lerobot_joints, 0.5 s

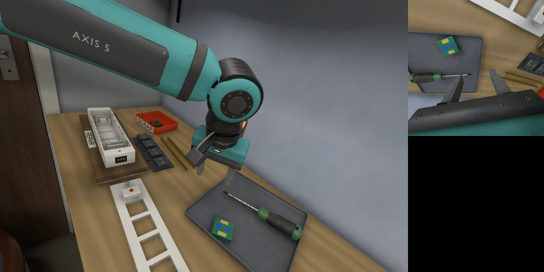R joints 15 12 91 13 70 -64, 795 -144 110, 17 18 -97, -71 71 0, 59. Camera 584 -435 389, 43 78 -45, 90 -39 19
{"j1.pos": 14.8, "j2.pos": 12.4, "j3.pos": 90.7, "j4.pos": 13.3, "j5.pos": 70.0, "j6.pos": -63.6, "grip.pos": 54}

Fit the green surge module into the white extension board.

{"j1.pos": 20.9, "j2.pos": 16.4, "j3.pos": 89.7, "j4.pos": 14.3, "j5.pos": 69.3, "j6.pos": -75.6, "grip.pos": 54}
